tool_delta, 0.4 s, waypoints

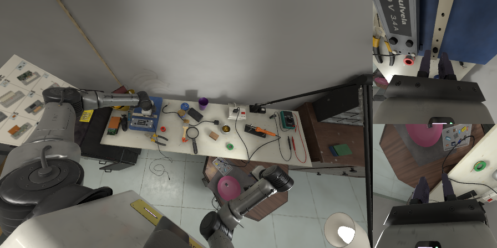R 353 698 -14, 0 100 0, -61 0 79, 30. L -245 778 394, 0 100 -1, 11 0 99, 21. Base. Head 32 68. Camera 867, 0 93 38, 100 0 0

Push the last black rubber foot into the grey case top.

R500500500 L498500521499500499500 B500500500 E499500
